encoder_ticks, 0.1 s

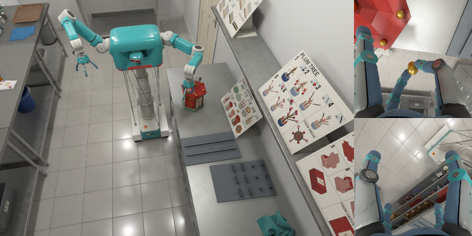R joints 12 144 0 118 -35 78 109, 292 -385 1284, 0 0 -100, 0 100 0, 126, tips 0 -73 123, 72 0 123, 0 72 123, -72 0 123. L joints 79 58 -57 72 -91 103 84, 549 343 1169, 0 -1 -100, 60 80 0, 12, tips 0 13 122, 85 0 118, 0 -13 122, -75 0 122. Torso joints 560. Base. Camera 1695 55 2451, -58 10 -81, 17 99 0
2181,3691,2046,3388,1645,2937,3291,126,0,-73,123,72,0,123,0,72,123,-72,0,123,2950,2704,1402,2868,1014,3221,3000,12,0,13,122,85,0,118,0,-13,122,-75,0,122,560,0,0,2048

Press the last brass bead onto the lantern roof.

2175,3692,2049,3385,1645,2936,3290,126,0,-73,123,72,0,123,0,72,123,-72,0,123,2951,2701,1401,2862,1013,3221,2997,0,0,4,117,86,0,117,0,-1,115,-75,0,122,560,-43,0,2048
